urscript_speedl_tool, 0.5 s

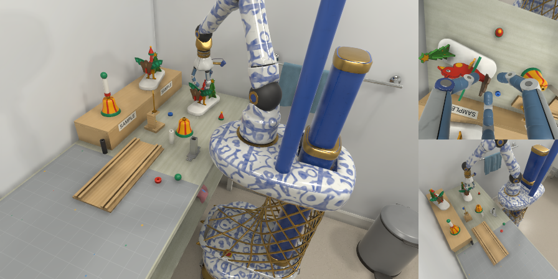R 5 590 1211, 4 100 8, -57 9 -82, 38, tips 0 -27 147, 23 13 147, -24 14 146. Base. Camera 766, 3 61 79, 100 -6 0

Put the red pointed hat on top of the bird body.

speedl(in_tool([0.171, -0.036, 0.116, -0.14, 0.04, 0.30]), a=5)
rq_move(186)
set_thumb([0.000, 0.000, 0.000])
set_index([0.000, 0.000, 0.000])
set_middle([0.000, 0.000, 0.000])
set_base([0.000, 0.000, 0.000])
